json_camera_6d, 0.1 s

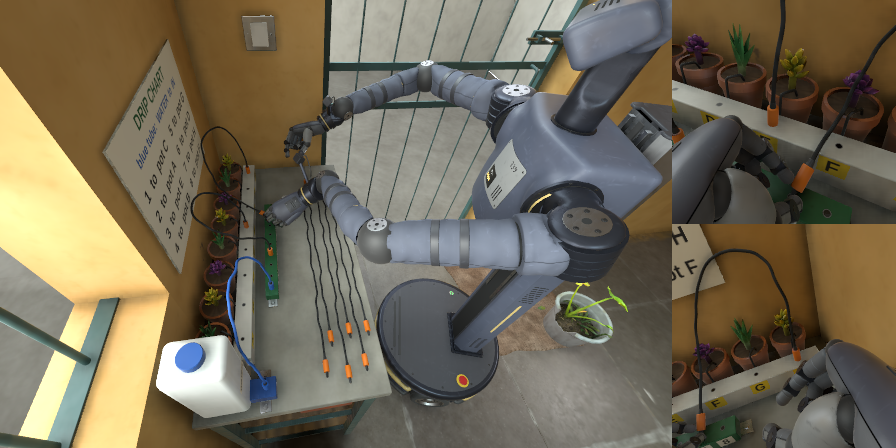R -142 -226 982, -34 94 2, -92 -33 22, 9, tips 15 30 124, 15 64 125, 6 43 74, -10 40 66, -21 39 59. L -208 -34 950, -57 22 79, 62 -53 59, 4, tips 15 -33 123, 16 -61 125, 6 -44 73, -10 -40 65, -21 -39 58. Base. Camera 751, 6 -66 -75
{"right": {"position": [-0.142, -0.226, 0.982], "rotation": [-0.214, -0.060, -0.975, -0.916, -0.334, 0.222], "gripper": 0.009, "thumb": [0.015, 0.030, 0.124], "index": [0.015, 0.064, 0.125], "middle": [0.006, 0.043, 0.074], "ring": [-0.010, 0.040, 0.066], "little": [-0.021, 0.039, 0.059]}, "left": {"position": [-0.208, -0.034, 0.950], "rotation": [-0.545, -0.822, -0.166, 0.616, -0.527, 0.586], "gripper": 0.004, "thumb": [0.015, -0.033, 0.123], "index": [0.016, -0.061, 0.125], "middle": [0.006, -0.044, 0.073], "ring": [-0.010, -0.040, 0.065], "little": [-0.021, -0.039, 0.058]}, "base": [0.000, 0.000, 0.000]}

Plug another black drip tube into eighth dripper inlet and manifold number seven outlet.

{"right": {"position": [-0.142, -0.226, 0.982], "rotation": [-0.214, -0.060, -0.975, -0.916, -0.334, 0.222], "gripper": 0.009, "thumb": [0.015, 0.030, 0.124], "index": [0.015, 0.064, 0.125], "middle": [0.006, 0.043, 0.074], "ring": [-0.010, 0.040, 0.065], "little": [-0.022, 0.040, 0.059]}, "left": {"position": [-0.207, -0.036, 0.948], "rotation": [-0.546, -0.821, -0.167, 0.616, -0.529, 0.583], "gripper": 0.011, "thumb": [0.014, -0.029, 0.124], "index": [0.016, -0.065, 0.126], "middle": [0.006, -0.044, 0.075], "ring": [-0.010, -0.040, 0.065], "little": [-0.021, -0.039, 0.059]}, "base": [0.000, 0.000, 0.000]}
